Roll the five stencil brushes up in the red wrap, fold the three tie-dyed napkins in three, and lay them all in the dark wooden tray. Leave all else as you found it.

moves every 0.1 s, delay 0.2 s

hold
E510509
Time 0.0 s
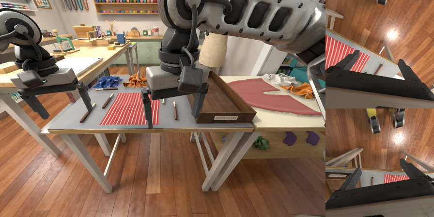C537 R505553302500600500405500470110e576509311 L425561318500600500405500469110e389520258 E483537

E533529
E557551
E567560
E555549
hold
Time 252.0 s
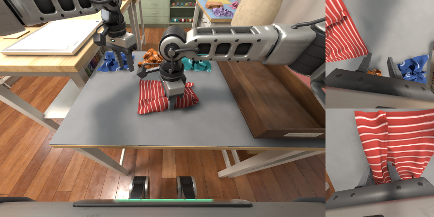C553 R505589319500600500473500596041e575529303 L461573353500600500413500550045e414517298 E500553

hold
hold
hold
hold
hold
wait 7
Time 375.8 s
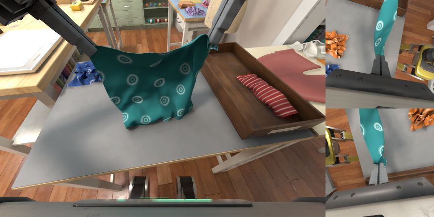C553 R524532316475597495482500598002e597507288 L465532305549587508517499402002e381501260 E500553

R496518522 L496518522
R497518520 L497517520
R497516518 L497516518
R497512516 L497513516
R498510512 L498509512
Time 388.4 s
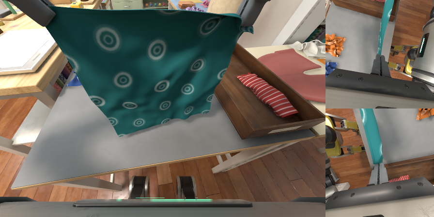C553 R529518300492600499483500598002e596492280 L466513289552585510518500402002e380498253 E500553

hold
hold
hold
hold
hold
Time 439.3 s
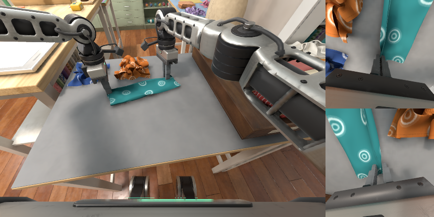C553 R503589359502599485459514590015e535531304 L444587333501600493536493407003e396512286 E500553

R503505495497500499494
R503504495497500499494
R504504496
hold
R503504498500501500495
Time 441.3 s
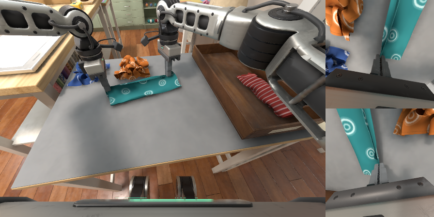C553 R505581355502599490462510592002e550525306 L445581332501600495536495407003e396508284 E500553

R503482495503501500500 L501483496501501501500
R503483494503501500500 L502482496501501501500
R503484494502501500500 L502483496501500500500
R503485495502501500500 L501483496501500500500
R502486496503501500500 L501485497501500500500
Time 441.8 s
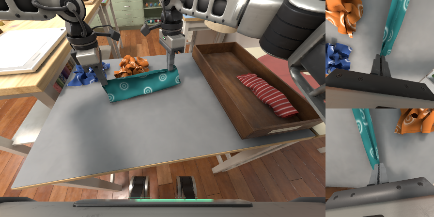C553 R506572352501600494463506593002e558519305 L446571330501600497535497406003e395505281 E500553

R502488495503501500500 L501486497501500501500
R502490496502501500500 L501489497501500501500
R501492498502501500500 L501492498501501500500
R501496499
L500499500
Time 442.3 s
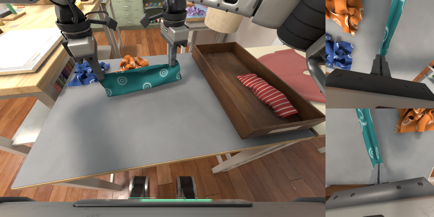C553 R507565350501600499465501594002e562516304 L446564328500600499534499406003e394502279 E500553

hold
hold
hold
hold
hold
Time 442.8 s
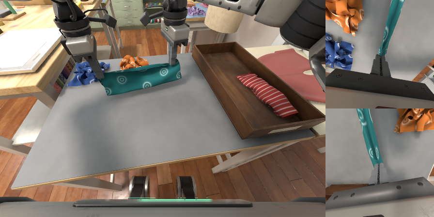C553 R507565350501600499465501594002e563515304 L446564328500600499534499406003e394502279 E500553

R500499498500502500500 L498499502500501500500
R500497496500504500500 L497497503500503500500
R500495496500505500500 L496496504500505500500
R500495495500505500500 L496495506501505501500
R499495494501506500500 L496495507501506501500
R499494493501507500500 L496494507500507500500
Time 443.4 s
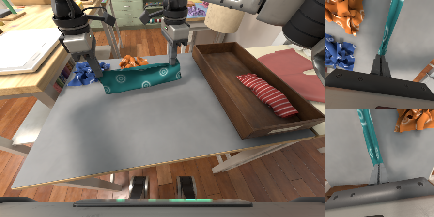C553 R507563348500600499471501596002e564514304 L445563330500600499529499404003e394502279 E500553

R499494492500507500500 L495494507500507500500
R499494492499508500500 L495494508500507500500e503496501
R498493491500508500500 L495494509500508500500
R498492490500508500500 L495493510500509500500
R497492490500509499500 L495493510500509500500
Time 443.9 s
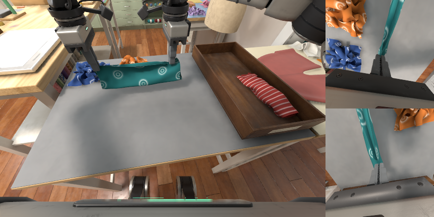C553 R506560344500600500484500599002e566512303 L443560334500600500516500401003e395501280 E500553

R497492490500510499500 L496492510500509501500
R497492490500510500500 L496492511500509501500
R496491490500510500500 L496492511501510500500
R495492489500510500500 L496492511501510500500
R495492489500510500500 L497492511500510500500
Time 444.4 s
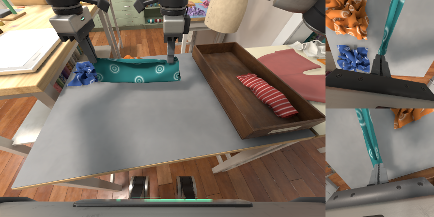C553 R505556338500600500503500600002e566509302 L440555340500600500498500400003e397501282 E500553

R495491489500510500500 L498492511500510500500
R494491489500510500500 L498492511500510500500
R494493489500509500500 L498493511500510501500
R494495490499509500500 L498495511500509501500
R493497490499510500500 L499498510501509500500
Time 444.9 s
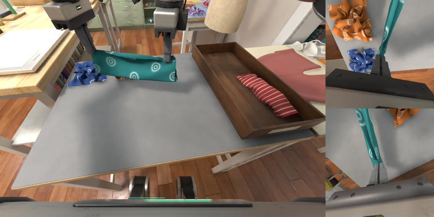C553 R501551332500600501522499598002e566505301 L439551346500600500479500402003e401501285 E500553

R493499490500510500500 L499500509501509500500
R493500491500509500500 L499500509500509500500
R493501491500508500500 L500500509500509500500
R493501491500508500500e496494498 L501500509500508500500
R493500492500508500500 L501500508500508500500
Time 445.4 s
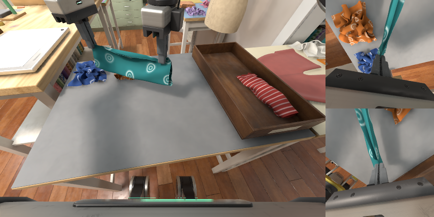C553 R498550327500600500539500592002e564504301 L438550351500600500462500408003e404502288 E500553

R493499493500508500500 L501500507501507500500
R494500494500507500500 L500500507501506500500
R494500494500506500500 L501500506500506500500
R495500495500505500500 L501500505500506501500
R496500496500505500500 L501500505500505501500
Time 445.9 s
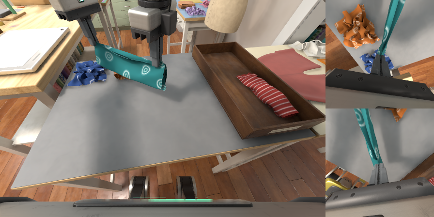C553 R494550323500600500552500586002e562501300 L439550356500600501449501414003e408503291 E500553

R496500496500504500500 L501500504500504500500
hold
R499500499500501500500
R500500500
hold
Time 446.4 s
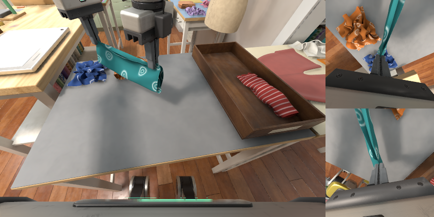C553 R492550321500600501557500582002e561501300 L439550357500600500443500418003e409503292 E500553

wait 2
B500500494
B500500484
B500500472
R501500500 L501500501 B500500462
B500500452
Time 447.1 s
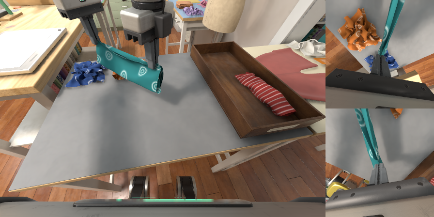C553 R492550321500600501558500582002e562501299 L439550357500600501443501418003e410503293 E500553

R501500500 L501500500500501500500 B500500444
B500500437
R501500500 B500500431
B500500427
L501500501 B500500425
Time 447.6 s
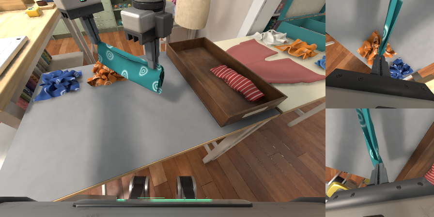C553 R492550321500600501558500582002e564501298 L439550357500600500443500418003e412503295 E500553

B500500424
L500500500 B500500425
B500500428
B500500433
B500500439
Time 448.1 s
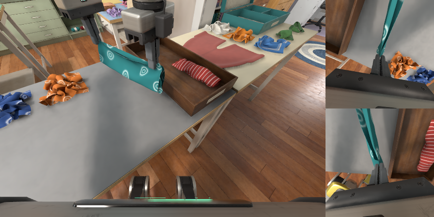C553 R492550321500600501558500582002e563501298 L440550358500600500443500418003e412504295 E500553

B500500446
B500500455
L499500500 B500500465
L498500499 B500500475
R499500500 B500500486
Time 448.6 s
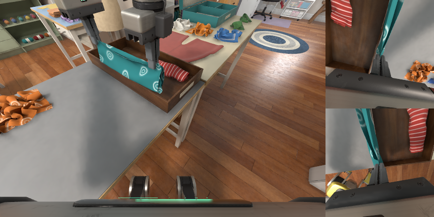C553 R492550321500600501558500582002e562501299 L440550358500600500443500418003e411504293 E500553

hold
L499500500
hold
hold
hold
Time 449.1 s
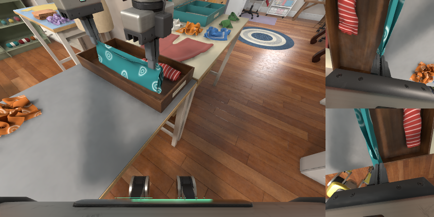C553 R492550321500600501558500582002e561501300 L439550357500600501443500418003e409504292 E500553

hold
hold
hold
hold
hold
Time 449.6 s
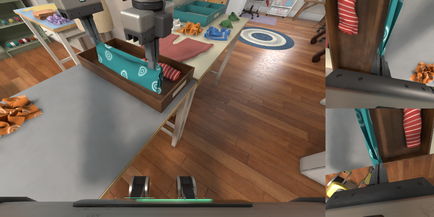C553 R492550321500600501558500582002e561501300 L439550357500600501443501418003e409504292 E500553

hold
R498504501 L498504500
R496509501 L496509500
R495512502500499500500 L494512501500499500500
R495513502 L493513501
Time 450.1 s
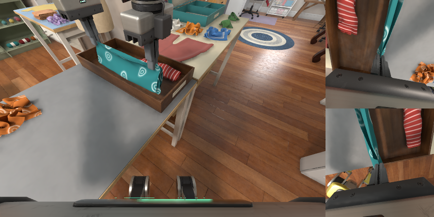C553 R491552321500600500558500582002e560502300 L438552357500600501443500418003e408504292 E500553

R496514501499499500500 L494514501499499500500
R496514500 L496514500
R498513500 L498513500
R499512499 L499513500
R500512499 L500512500
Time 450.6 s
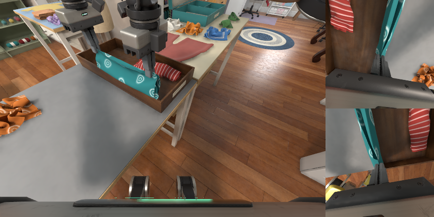C553 R489559322500600500556500583002e558505302 L436559358500600500444500417003e406508292 E500553

R500512500 L500512500
R500512500 L499512499
R500511500 L500511500
R501511501 L501510502
R502510503 L502510503
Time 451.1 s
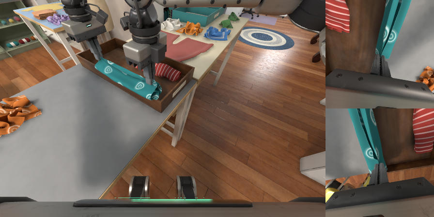C553 R489566322500600500556500583002e559508303 L436566357500600500444500417003e405511292 E500553

R504510505 L503511504
R505510506 L504510506
R505510506 L504510507
R505510507 L505510507
R505511509 L506511508
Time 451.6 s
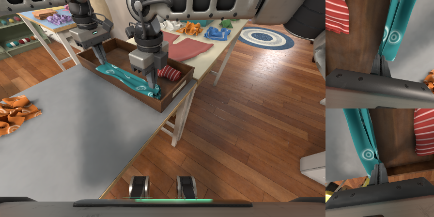C553 R491572324500600500556500583002e560512304 L437572360500600500444500417003e408513295 E500553

R506511509 L506510509
R507510509 L506510510
R507510509 L506510510
R506510509 L506510509
R506509509 L506509509501500500500
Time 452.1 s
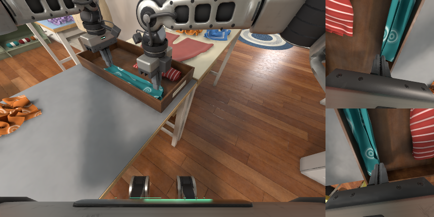C553 R494577329500600500556500583002e561515304 L441577365500600499444500417003e414517299 E500553

R506509509 L506509508
R506509508 L506509508
R506508507 L505508508
R505507507 L504508507
R504506506 L504506506
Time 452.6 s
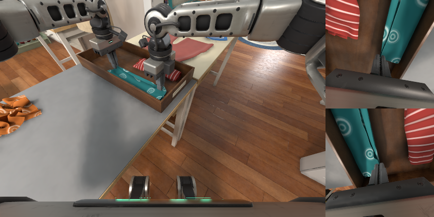C553 R497582334500600500556500583002e563518305 L444582370500600500444500417003e421521302 E500553

R503506505 L504505506
R503505504 L503505505
R502504503 L502504503
R501502502
L500500501
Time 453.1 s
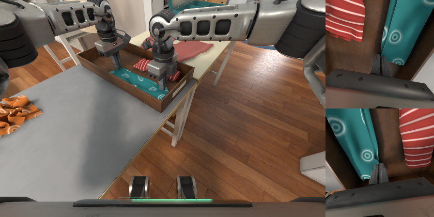C553 R499585337500600500556500583002e563520305 L446585372500600500444500417003e426524303 E500553

hold
hold
R501500501 L500500502
R501500503 L501500504
R502500505 L501501505
R502500506 L501501506
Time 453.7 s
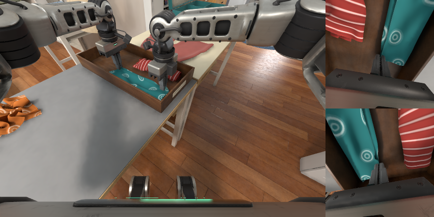C553 R499585337500600500556500583002e563520305 L446585373500600500444500417003e427525304 E500553

R501500505 L501500505
R501501503501499499500 L501500504
R501500502 L500500502
R501500501500500500500
hold
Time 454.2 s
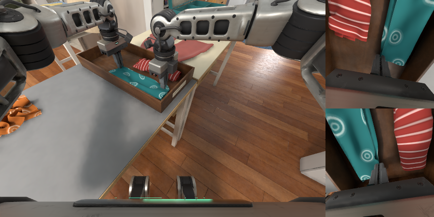C553 R500586340500600500555499583002e562520305 L447586376500600500444500417003e433526305 E500553

hold
R500500500
hold
hold
L499500501
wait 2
R501500501501500499510 L501500501500499500507
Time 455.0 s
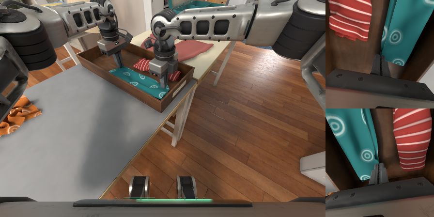C553 R500585340500600500556500583002e563521305 L446586376500600500444500417003e433526305 E500553

R502500503502500498514 L502500502502499499513
R503501503503500498500 L503500503503500498500
R502500503503501498500 L502500504503500498500
R502500504503501498500 L503500504503500498500
R502499504503500497500 L503499503503500498500
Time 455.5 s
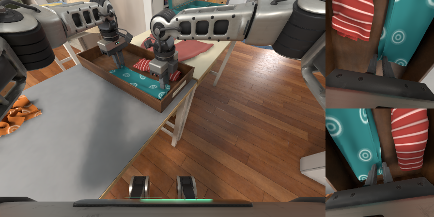C553 R501586341502600504556496583016e562520305 L447586377502600503445504417016e431526305 E500553

R502499503504500497500 L502498503504500497500
R502498503504500498500 L502498503504500497500
R502497504503500498500 L503497504503500498500
R503496504503500498500 L503496505503500498500
R503495504503500498500 L504495504503500498500
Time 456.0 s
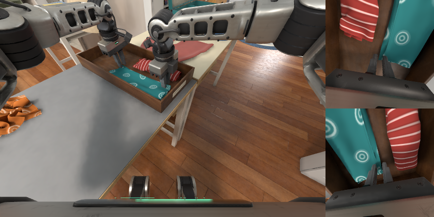C553 R502585343507599510556488582016e561518305 L448585379506599510445512417016e427525304 E500553

R503494504503500498500 L503493503502500498500
R502492503 L502492503
R501491502 L501492502
R501489502 L501490501
R501488501 L501487501501500500500
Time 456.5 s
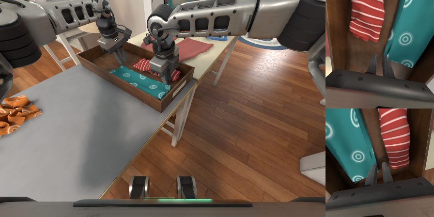C553 R503581345510598514555482581016e561515304 L450581381509599513446516418016e427524304 E500553

R500484499 L500483500
R498480497 L498481498
R497480497 L498481496
R498484497 L498483497
R499490498 L498490498
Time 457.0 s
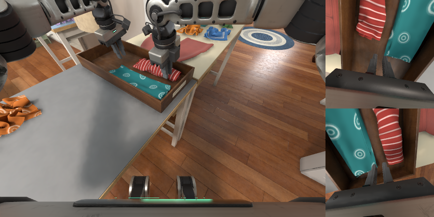C553 R503572344510598515555482581016e561511303 L450573380509599514445517418016e426519303 E500553

hold
hold
hold
hold
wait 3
R500495500498494500503 L501496498499502501503
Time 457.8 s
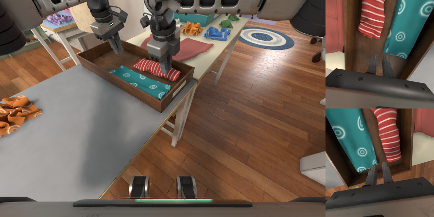C553 R503569344510598514555483581016e561510303 L449569380509599514446517418016e425518302 E500553

R501491501497489499505 L501491496498503501506
R503488502497487499500 L501487494499503501500
R502486502497487500503 L501486493499503501500
R502487503497487500500 L501487493498503502500
R503491503497487500500 L502491493498504502503
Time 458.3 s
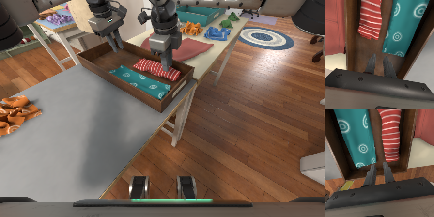C553 R503564344508599511539486591024e562509303 L450564377508599512442514420022e425515302 E500553

R503495502498487500500 L502495492499504501500
R503497502498486500500 L502497491499503501500
R503498502498485499500 L503498490499503501500e494492497
R504498502498486499504 L503499490499503501503
R504498502498486499500 L503498489499503501500
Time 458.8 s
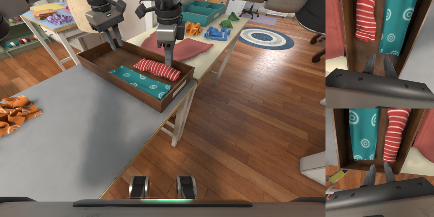C553 R505561346506599509513491599024e563509303 L451561372506599509436511424025e423511300 E500553

R504499502498485500503 L504498488499504501500
R503499502498485500500 L504498487499504501500
R503499502498486500500 L505498487498503501500
R504499502498486500500 L505499487498503501500
R505499503498486500500 L506499487499504501504
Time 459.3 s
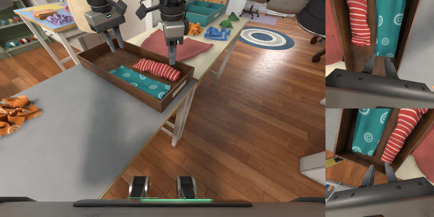C553 R507560347504600506485494599029e564510303 L453560366504600506431508428028e418509298 E500553

R505499502499485500503 L505499487499504501500
R504499502499485500504 L505499487499503501500
R504499502498486500500 L505499487499503501500
R504499502498486500500 L505499487499503501500
R504499502499485500500 L504500488498503501500
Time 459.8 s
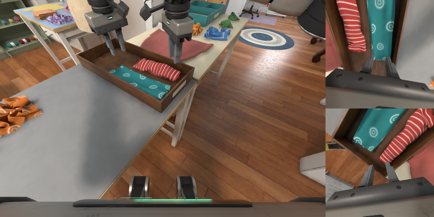C553 R509560348503600504458498591033e565511303 L456560359503600505426505433032e415507296 E500553

R503500502499485500500 L504499489498504501504
R503500501498486500503 L504499489499504500500
R503500501498486500500e501498499 L504500490499503500503
R503500501499485501500 L504500491498503501500
R503499501499485501500 L503500492498504501500
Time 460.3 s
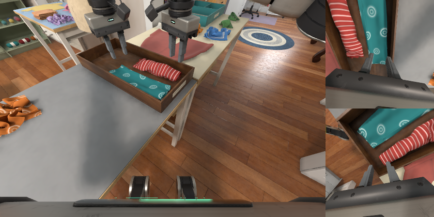C553 R511559349502600502434500575036e566511303 L459559352502600502422503438037e413506295 E500553

R502499501499486501500 L503500494499504501500
R501500501499487500500 L502500495499503501500
R501500501499492500500
R500500500
hold
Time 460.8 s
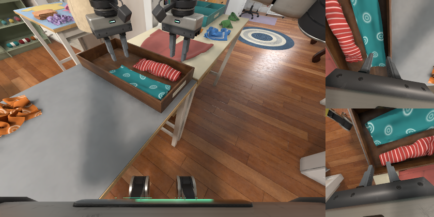C553 R512559349500600500418500557036e567512303 L460559349500600500418500442037e413506295 E500553

R500500500500500500500
L500500500
B500500501
B500500505
B500500513
B500500524
R499500500 L499500500 B500500534
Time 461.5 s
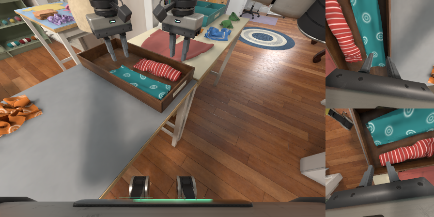C553 R512559349500600500418500557036e566512303 L460559349500600500418500442037e412506294 E500553

B500500542
L499500499 B500500550
L499500499 B500500557
R499500500 B500500563
B500500569
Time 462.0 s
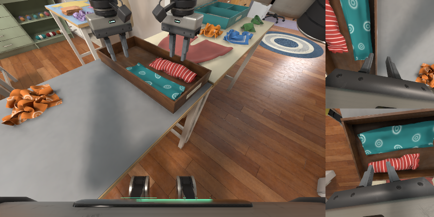C553 R512559349500600500418500557036e564512305 L460559349500600500418500442037e411506292 E500553

B500500573
L499500500 B500500576
B500500578
B500500579
B500500578
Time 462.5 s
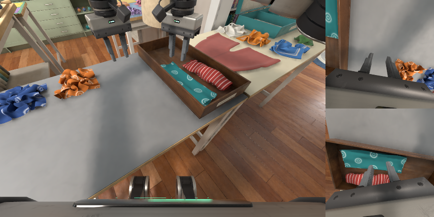C553 R512559349500600500418500557036e564512305 L459559349500600500418500442037e410506292 E500553

B500500576
B500500572
B500500568
B500500563
B500500557
